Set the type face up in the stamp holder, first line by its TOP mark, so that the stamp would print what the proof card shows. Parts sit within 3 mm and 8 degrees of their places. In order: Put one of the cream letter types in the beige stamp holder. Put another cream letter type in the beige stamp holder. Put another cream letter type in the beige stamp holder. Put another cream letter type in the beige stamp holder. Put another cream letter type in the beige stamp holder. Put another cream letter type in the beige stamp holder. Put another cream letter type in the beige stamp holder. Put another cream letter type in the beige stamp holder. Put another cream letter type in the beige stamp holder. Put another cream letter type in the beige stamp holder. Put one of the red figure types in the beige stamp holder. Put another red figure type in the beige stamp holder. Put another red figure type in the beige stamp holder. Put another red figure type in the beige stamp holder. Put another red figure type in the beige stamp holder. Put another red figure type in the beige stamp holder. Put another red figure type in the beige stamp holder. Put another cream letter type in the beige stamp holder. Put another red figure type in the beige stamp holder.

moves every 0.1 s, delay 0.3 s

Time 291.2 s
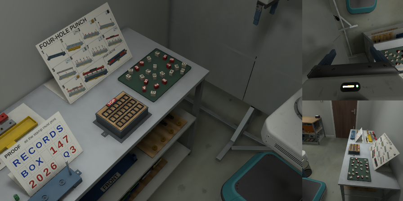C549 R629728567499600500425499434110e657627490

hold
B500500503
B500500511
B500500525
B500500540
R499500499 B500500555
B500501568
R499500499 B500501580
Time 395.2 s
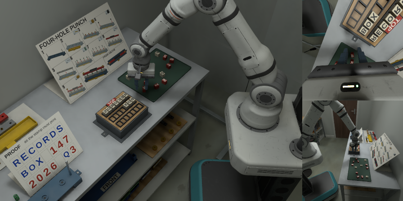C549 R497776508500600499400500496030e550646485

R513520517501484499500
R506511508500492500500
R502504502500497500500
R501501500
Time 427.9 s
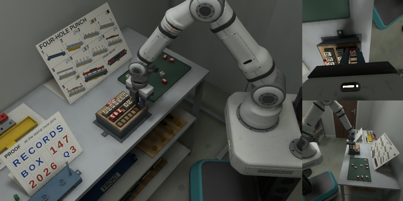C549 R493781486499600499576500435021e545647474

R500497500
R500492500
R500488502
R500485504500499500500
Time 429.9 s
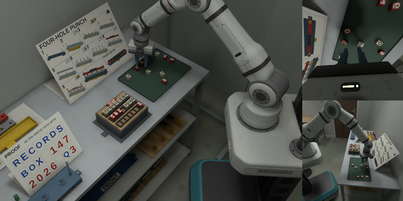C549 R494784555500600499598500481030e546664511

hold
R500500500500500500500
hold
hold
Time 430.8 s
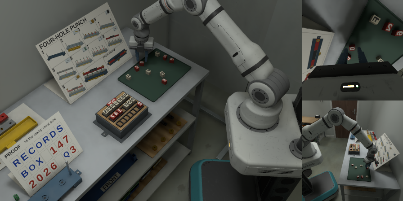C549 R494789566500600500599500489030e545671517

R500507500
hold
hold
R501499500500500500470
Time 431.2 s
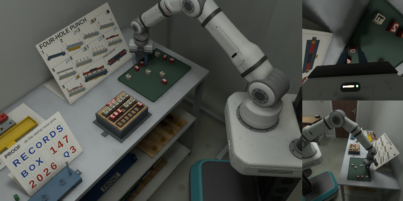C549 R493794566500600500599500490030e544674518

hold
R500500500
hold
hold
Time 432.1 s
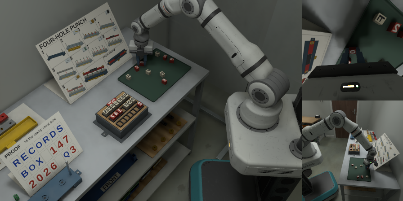C549 R493795566500600500599500490021e544675518

R499460487501503500500
R499460474502505500500
R498469459502508500500
R497481446503511500500
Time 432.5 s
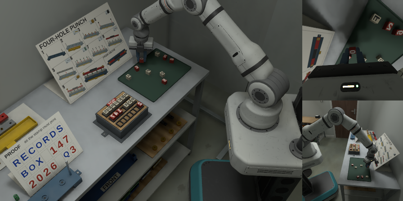C549 R493786565500600500599500489021e546669516

R497492438503513500500
R497497434503514500500
R497499434503514501500
R497500434503514501500
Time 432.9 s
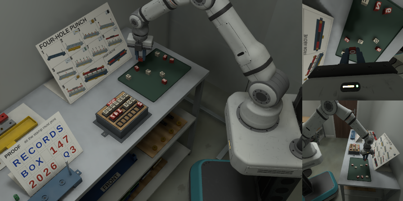C549 R493773548500600504597501477021e549655503

R497500433503514501500
R496500434504513501500
R497500436503513501500
R497500441503513502500
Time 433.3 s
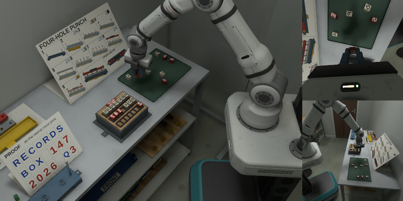C549 R491772519501600509591503458021e549647486

R498500454502510502500
R498501467501507501500
R499507482
R500512493500502500500
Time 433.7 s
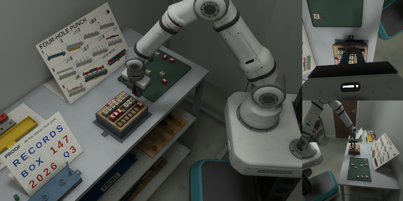C549 R490772492501599515581508441021e548644471

R500511499
R501508500
hold
hold
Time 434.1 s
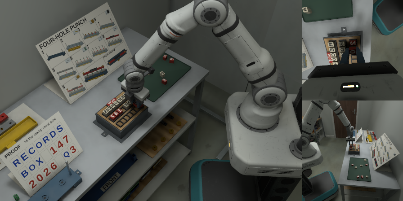C549 R489775482502599517576509436021e546645466

hold
hold
hold
R499501500
R499504500500499501500
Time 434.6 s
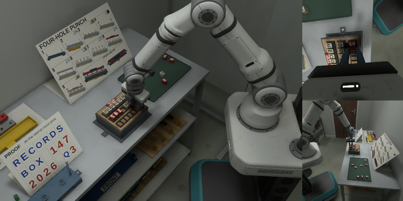C549 R490777482502599516576509436021e544646466

R499505499
R500503498
R500502498
R501503499495500500500
R501504500490500501500
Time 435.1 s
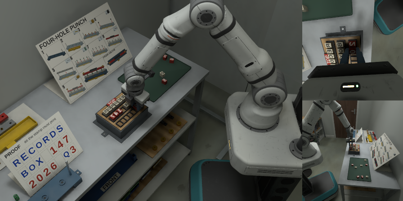C549 R489779482501599516576510436021e544647466

R500505501489500501500
R500503502490500501500
R500501501493500500500
R500500501
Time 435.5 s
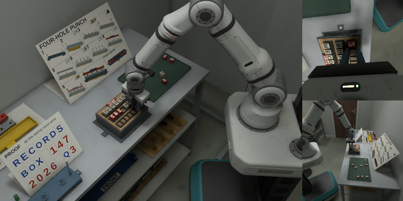C549 R489780482500600507576505436021e543647468

R500500500500500500500
hold
R500500500500500500510
R500500500500500500509
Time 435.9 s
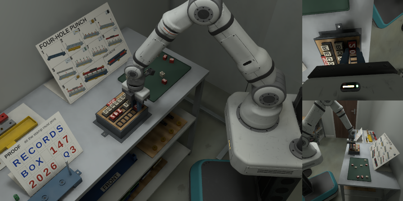C549 R489781482500600499576499436021e543648472

hold
hold
hold
R500496500
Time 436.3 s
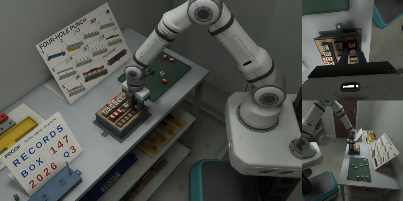C549 R489781482500600499576500436031e543648472

R500491500
R501487502500501500500
R502486506500502500500
R506489517500507500500
R511495529500512500500
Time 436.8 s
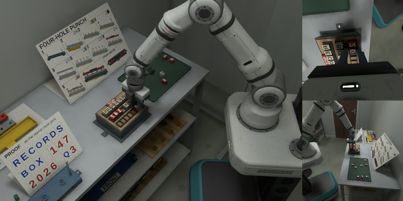C549 R489779482500600499576500436030e544647471

R515499543500517500500
R518500554500521500500
R521500560500523500500
R522500562500524499500
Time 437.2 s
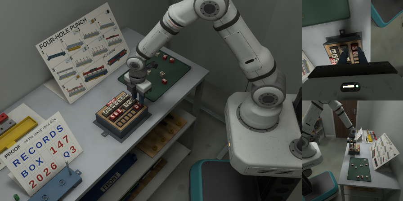C549 R492775489499600499569500428030e548644474

R522501562501525499500
R522503563501525499500
R522507563501525500500
R522511563501525500500
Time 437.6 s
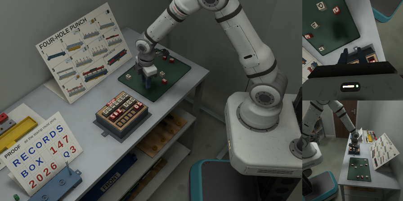C549 R500775514499600499541499409030e553645487

R522514562500525500500
R522516562500525500500
R522517560501524499500
R520517556501522499500
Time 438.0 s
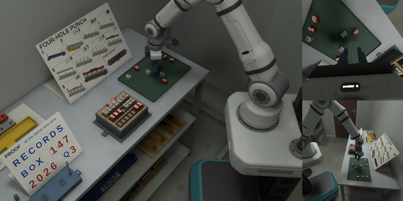C549 R510778541500600499505500400030e556649502

R516515545501518500500
R512512534501514500500
R506507519501508500500
R502504508501503500500
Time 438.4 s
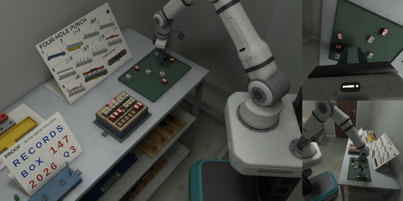C549 R519785567500600499469499405030e559659518

hold
R500500501
R500499500500500500500
hold
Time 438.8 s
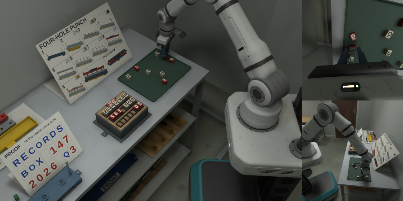C549 R523788577500600500456500410030e560664524

hold
R500500500
R500501500
R500505500
R500508500
R500511500
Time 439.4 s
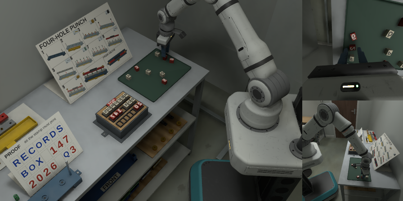C549 R523788577500600500456500410030e560664524

R500512499
R500509499
R500505500
R500502500
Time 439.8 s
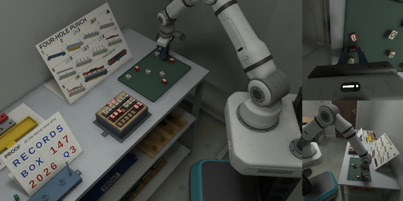C549 R523792577500600500456500410030e560666525

hold
R500500500500501500470
hold
R500500500500500500500
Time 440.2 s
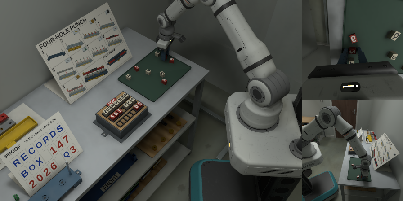C549 R523794577500600500456500410030e559668526

hold
hold
hold
hold
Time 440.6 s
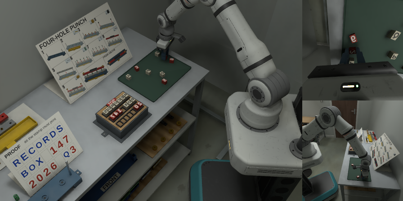C549 R523794577500600500455500411021e559668526

hold
R500496500
R500491500
R500479499
R499467496500498500500
R496460488500495500500
R492461477501491500500
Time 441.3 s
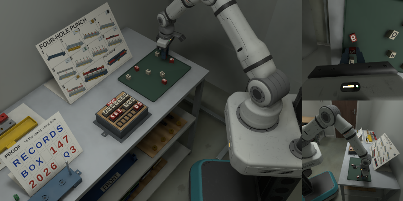C549 R523792577500600500455500411021e559667526

R486471463502486499500
R482482452502482499500
R479491446502479499500
R478497443502478499500
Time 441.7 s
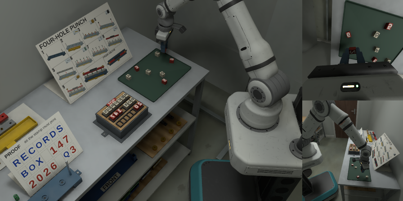C549 R520776570500600502465501406021e562656517

R478500442502478499500
R478500442503477499500
R479499441502477499500
R478499441502478498500
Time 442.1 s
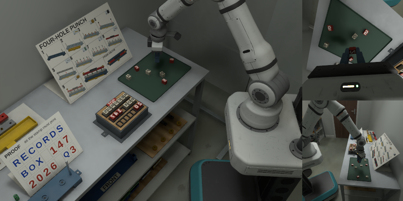C549 R511772546501600506496506400021e559648503

R478500442502478498500
R478500442502478498500
R479500441502478497500
R478500442503478497500
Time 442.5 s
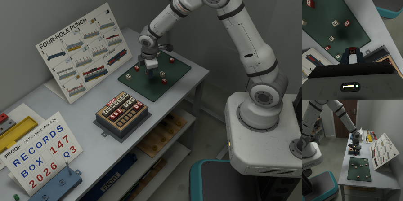C549 R501772520501599510530510405021e555644488

R479500444502479497500
R481500448502480497500
R485500459501484498500
R489502471501489498500
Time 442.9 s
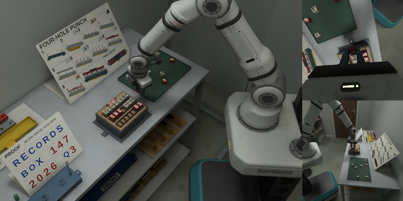C549 R492772495501599515560511421021e550643474

R494507485500494499500
R498512494
R500511499
R500507500
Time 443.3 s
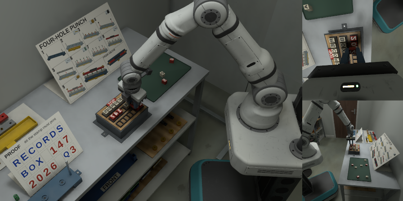C549 R486773479501598517576511436021e546645464

R501504500
hold
hold
hold
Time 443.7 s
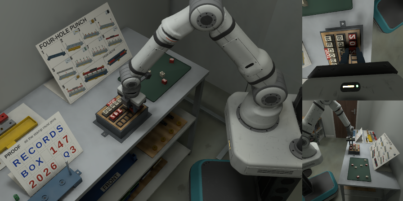C549 R486777478501599517576510436021e543647464

hold
R500501501
R500503501500499500500
R501504499
R501503497
R500502498498500500500
R500502500493500500500
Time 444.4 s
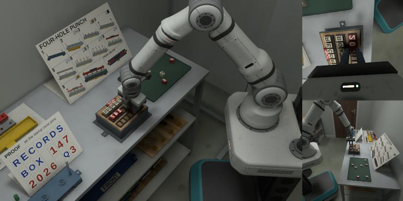C549 R486778479501599517577510437021e542648464

R500504501489500501500
R500504502489500501500
R500502502492500501500
R500501501496500501500
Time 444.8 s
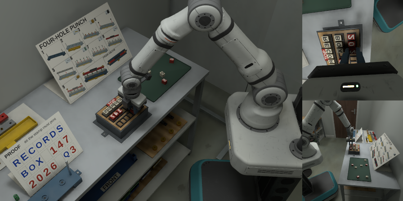C549 R486779478501599512577507436021e542648465

hold
hold
R500500500500500500510
R500500500500500500509
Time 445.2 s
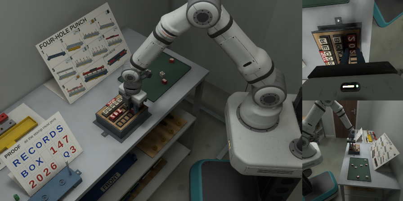C549 R486781478499600500577501436021e542649469

hold
hold
R501499500
R501496500
